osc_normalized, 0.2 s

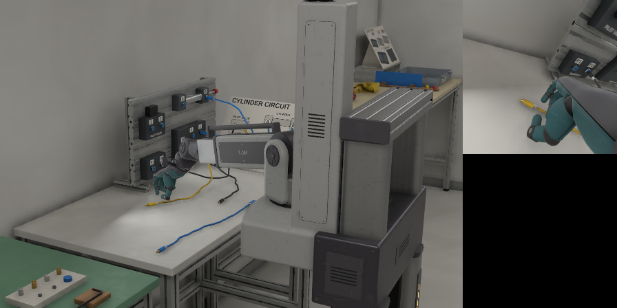R 669 -279 30, 14 22 -97, 86 -51 1, 12, tips 18 27 104, 18 71 105, 6 36 86, -9 31 79, -18 32 71. Base. Camera -570 1583 809, 44 -86 -27, -89 -46 0

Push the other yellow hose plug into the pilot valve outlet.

[0.058, 0.012, -0.041, 0.000, -0.001, 0.028, 0.75, 0.000, 0.000, 0.000, 0.000, 0.000, 0.000, 0.000, 0.000, 0.000, 0.000, 0.000, 0.000, 0.000, 0.000, 0.000, 0.000, 0.000, 0.000]
